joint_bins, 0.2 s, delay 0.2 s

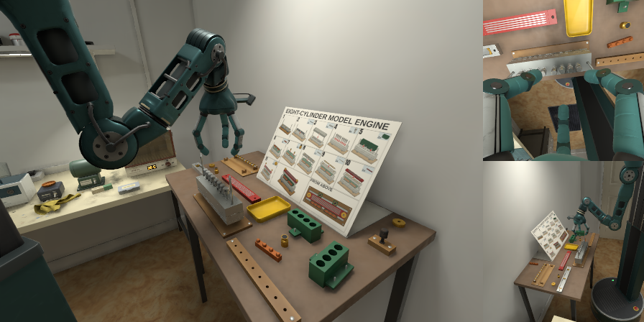R joints 38 2 131 30 -106 145, 342 -138 214, -5 1 -100, -97 -24 5, 70, tips 0 -44 152, 37 22 152, -37 22 153. Torso joints 821. Base. Camera -158 -415 395, 85 38 -37, 38 -92 -7

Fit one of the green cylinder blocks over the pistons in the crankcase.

162 136 98 136 135 99 123 128 128 128 128 128 128 128 128 128 128 128 128 128
